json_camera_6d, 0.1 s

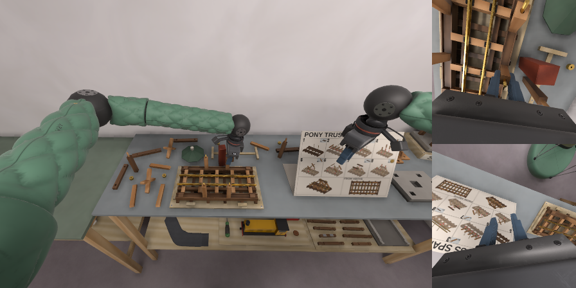R 436 48 575, 1 73 68, -85 36 -38, 30. L 59 77 807, -15 72 68, 1 -68 73, 18. Base. Head 1 43. Camera 1594, 0 -73 -69
{"right": {"position": [0.436, 0.048, 0.575], "rotation": [0.522, 0.582, -0.624, -0.853, 0.361, -0.376], "gripper": 0.030}, "left": {"position": [0.059, 0.077, 0.807], "rotation": [-0.989, -0.117, -0.094, 0.011, -0.684, 0.730], "gripper": 0.018}, "base": [0.000, 0.000, 0.000], "head": [0.025, 0.750]}

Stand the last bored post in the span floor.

{"right": {"position": [0.436, 0.048, 0.575], "rotation": [0.522, 0.582, -0.624, -0.853, 0.361, -0.376], "gripper": 0.030}, "left": {"position": [0.059, 0.077, 0.807], "rotation": [-0.989, -0.117, -0.094, 0.012, -0.685, 0.729], "gripper": 0.035}, "base": [0.000, 0.000, 0.000], "head": [0.023, 0.749]}
